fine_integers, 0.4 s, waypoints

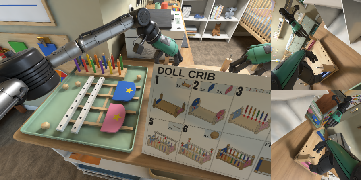R 619 -301 148, 29 -1 -96, 5 100 0, 46, tips 15 16 125, 24 77 125, 6 77 125, -10 40 66, -21 39 59. L 636 -11 150, 31 -2 -95, 5 100 0, 46, tips 15 -17 124, 23 -77 125, 6 -78 125, -10 -41 66, -22 -39 59. Base. Head 11 34. Camera 170 17 459, 69 16 -71, 19 -98 -4
61895,-30109,14806,711,28452,-83,4622,1529,1601,12454,2395,7722,12517,644,7724,12522,-970,4001,6626,-2136,3877,5940,63610,-1053,15044,734,28231,-185,4614,1515,-1655,12390,2344,-7749,12510,630,-7790,12490,-974,-4057,6555,-2152,-3935,5896,0,0,0,1993,5995

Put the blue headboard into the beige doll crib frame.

61788,-30035,18628,714,28478,-84,4613,1534,1603,12456,2392,7728,12515,641,7731,12518,-977,4001,6564,-2123,3856,5952,63507,-1069,18857,733,28247,-175,4645,1520,-1658,12392,2365,-7826,12463,627,-7784,12494,-978,-4059,6540,-2148,-3937,5877,-23,3,0,1986,5991
